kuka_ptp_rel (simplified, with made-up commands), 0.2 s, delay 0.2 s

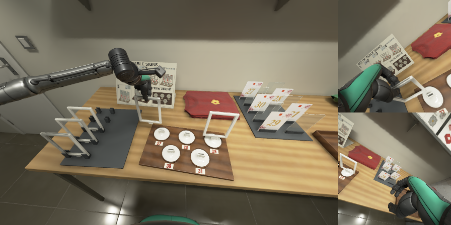R joints 100 121 -50 123 -77 95 -162, 239 -471 455, 1 0 -100, 98 -21 1, 22, tips 15 28 124, 24 65 125, 6 65 125, -10 40 66, -21 39 59. L joints 88 51 -83 112 54 -73 62, 528 138 251, 6 -1 -100, -100 4 -6, 4, tips 14 -35 124, 24 -53 126, 6 -54 125, -10 -43 55, -22 -42 51. Torso joints 353. Base. Head 4 41. Camera 98 6 566, 73 6 -68, 8 -100 0

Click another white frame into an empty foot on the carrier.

R: PTP_REL {A1 0.03, A2 0.07, A3 -0.05, A4 0.04, A5 0.01, A6 -0.03, A7 -0.03}
R: GRIP(22.2)
L: PTP_REL {A1 1.17, A2 -7.09, A3 -1.60, A4 -1.93, A5 -0.92, A6 -1.98, A7 4.58}
L: GRIP(0.0)
